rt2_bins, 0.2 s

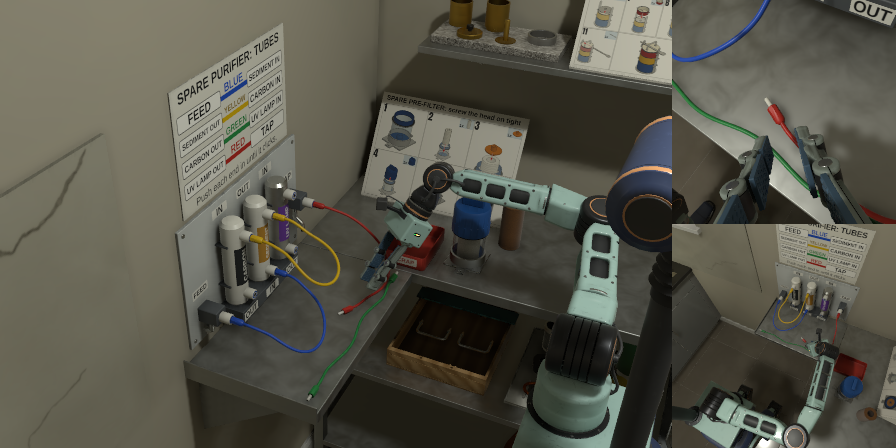R 524 -233 81, 38 40 -83, 73 -69 0, 27. Base. Camera -30 1148 1189, 36 -76 -54, -90 -43 0

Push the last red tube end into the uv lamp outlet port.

0 140 143 110 129 128 135 206 128 128 128
